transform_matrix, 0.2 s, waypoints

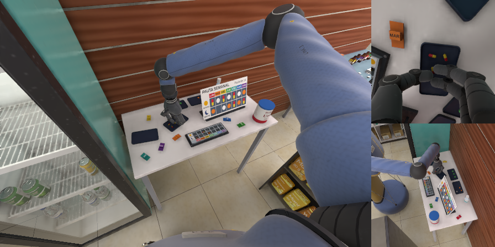R 753 -94 20, 7 -10 -99, 80 60 0, 0, tips 0 -12 159, 15 9 161, -15 6 159. Base. Camera 135 -21 685, 66 -14 -74, -21 -98 0
matrix: -0.590 0.804 0.074 0.753 0.798 0.595 -0.096 -0.094 -0.121 0.002 -0.993 0.020; gripper: 0.000; thumb: 0.000 -0.012 0.159; index: 0.015 0.009 0.161; middle: -0.015 0.006 0.159
base: 0.000 0.000 0.000

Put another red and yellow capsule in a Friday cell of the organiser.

matrix: -0.646 0.759 0.075 0.749 0.754 0.651 -0.089 -0.103 -0.116 -0.001 -0.993 0.025; thumb: 0.000 -0.009 0.157; index: 0.015 0.005 0.158
